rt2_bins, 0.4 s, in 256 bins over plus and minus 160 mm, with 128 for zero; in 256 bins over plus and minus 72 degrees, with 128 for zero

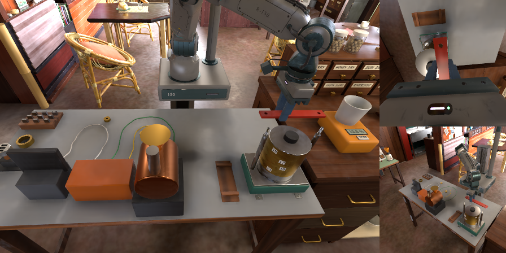R 544 264 271, -1 0 -100, -100 3 1, 27. Base. Camera 998 -55 659, -72 7 -69, 7 100 3

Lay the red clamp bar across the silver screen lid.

0 150 128 127 128 128 129 255 128 128 128
